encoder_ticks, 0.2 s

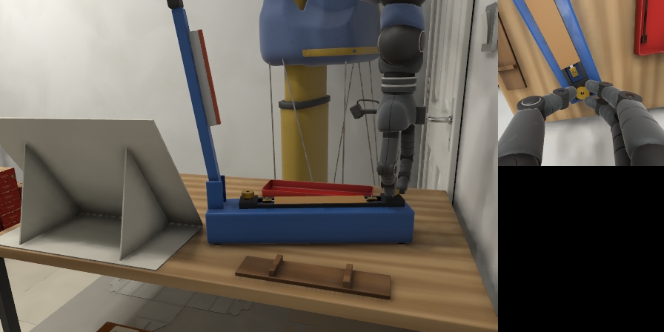R joints -3 88 -19 86 -68 -1 -7, 498 -860 109, 0 0 -100, -6 100 0, 13, tips 0 -19 176, 15 17 178, -15 16 178. Torso joints 914. Base. Camera 693 -1597 356, -57 78 -27, 81 58 -4
2017,3046,1833,3032,1272,2033,1968,13,0,-19,176,15,17,178,-15,16,178,914,0,0,2048

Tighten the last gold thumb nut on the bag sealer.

2006,3047,1845,3033,1269,2032,2242,0,0,-7,172,15,8,175,-15,9,175,913,0,0,2048
